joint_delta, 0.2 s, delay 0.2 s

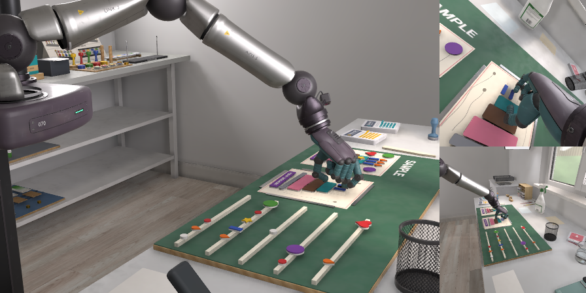R joints -48 76 -33 57 16 31 42, 655 332 772, -14 2 -99, 98 -17 -14, 19, tips 17 23 107, 17 70 108, 7 44 67, -10 40 60, -21 40 54. Torso joints 692. Camera 871 -883 1216, -36 89 -28, 93 37 -1

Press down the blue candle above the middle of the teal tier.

R494511504508502488506498t500501499i500500499m500500505r500500505l500500505
